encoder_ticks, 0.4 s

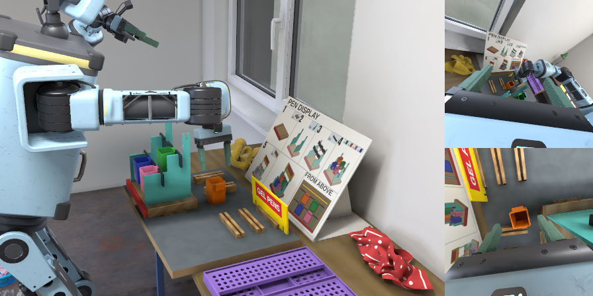R joints 105 13 -103 83 -96 88 157, 501 -74 157, 2 -21 -98, -100 -7 0, 76. L joints 40 69 17 138 -82 60 33, 391 249 505, 65 -69 -31, -57 -72 40, 110. Torso joints 474. Base. Camera -66 -1401 804, 38 85 -38, 92 -40 1
3244,2197,876,2990,959,3044,3829,76,2502,2835,2236,3621,1113,2727,2427,110,474,0,0,2048

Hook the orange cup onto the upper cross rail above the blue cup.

3224,2193,865,2979,943,3025,3828,76,2500,2834,2238,3621,1113,2728,2426,110,474,0,0,2048
